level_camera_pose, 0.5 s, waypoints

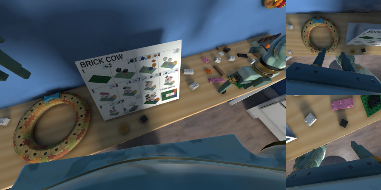R 408 390 245, 0 100 0, 99 0 13, 110. L -334 207 171, 1 100 0, 99 -1 11, 47. Base. Camera 530, 0 88 47, 100 0 0
R602598311500600500599500513110 L417552293501600500599499511047 B500500500

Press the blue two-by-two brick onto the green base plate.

B486549510
